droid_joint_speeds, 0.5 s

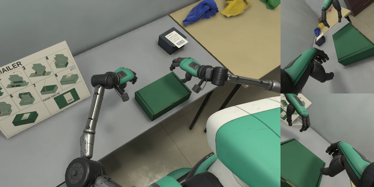R joints 33 65 -40 130 24 -53 53, 505 -182 956, 36 10 -93, 91 20 37, 56, tips 15 12 124, 21 82 125, 4 82 125, -13 82 121, -27 85 109. L joints 65 31 -58 80 85 -59 -42, 581 41 925, 14 -11 -98, -26 95 -14, 47, tips 15 -16 124, 21 -77 125, 4 -77 125, -12 -78 122, -28 -80 109. Torso joints 268. Base. Camera 75 293 1777, 44 -28 -85, -51 -86 2

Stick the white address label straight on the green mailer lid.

[-0.71, 0.16, 0.52, -0.44, -0.89, 1.24, 0.52, 0.42, 0.000, 0.000, 0.000, 0.000, 0.000, 0.000, 0.000, 0.000, 0.000, 0.000, 0.000, 0.000, 0.000, 0.000, 0.000, 0.00, 0.00, 0.00, 0.00, 0.00, 0.00, 0.00, 0.52, 0.000, 0.000, 0.000, 0.000, 0.000, 0.000, 0.000, 0.000, 0.000, 0.000, 0.000, 0.000, 0.000, 0.000, 0.000, 0.000, 0.000, 0.000, 0.000]
